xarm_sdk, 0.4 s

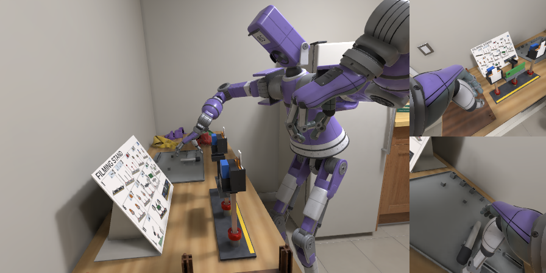R 456 -404 857, 0 0 -100, 93 -36 0, 96, tips 15 -25 116, 21 118 117, 4 119 118, -12 119 114. L 532 452 1160, -13 -22 -97, -86 51 0, 13, tips 15 -33 124, 24 -60 126, 6 -61 125, -10 -40 66. Base. Camera 914 755 1283, -42 -87 -25, -89 45 -6
right.set_servo_cartesian([456.4, -404.3, 856.9, 179.9, 0.1, 69.2])
right.set_gripper_position(850)
right.move_thumb(15.0, -24.8, 116.0)
right.move_index(20.9, 118.0, 116.6)
right.move_middle(4.2, 119.0, 117.7)
right.move_ring(-12.3, 119.4, 113.8)
left.set_servo_cartesian([532.4, 452.2, 1160.0, 180.0, -15.1, -120.4])
left.set_gripper_position(112)
left.move_thumb(15.2, -32.9, 124.0)
left.move_index(23.8, -60.4, 125.6)
left.move_middle(5.9, -60.8, 125.2)
left.move_ring(-10.0, -40.1, 66.0)
base.move(0.0, 0.0, 0.0)

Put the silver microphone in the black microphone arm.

right.set_servo_cartesian([457.0, -402.9, 834.1, 179.9, 0.2, 69.3])
right.move_thumb(15.0, -25.3, 115.8)
right.move_index(20.9, 117.5, 116.8)
right.move_middle(4.2, 118.1, 117.9)
right.move_ring(-12.4, 119.0, 113.6)
left.set_servo_cartesian([532.5, 452.2, 1159.9, 180.0, -15.1, -120.4])
left.set_gripper_position(110)
left.move_index(23.8, -61.0, 125.7)
left.move_ring(-10.0, -40.1, 66.1)
base.move(-0.2, -0.2, 0.0)
